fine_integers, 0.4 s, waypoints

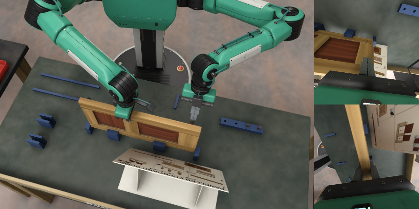R 642 29 253, -2 0 -100, 99 -16 -2, 21. L 622 262 252, 39 -6 -92, 16 99 1, 0. Base. Camera 1112 185 1244, -47 -5 -88, -10 99 -1
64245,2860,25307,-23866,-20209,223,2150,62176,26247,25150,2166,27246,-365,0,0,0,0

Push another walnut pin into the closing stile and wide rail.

63630,2929,24806,-23984,-20309,21,31,61225,26402,25099,1870,24224,-666,500,2,1,1
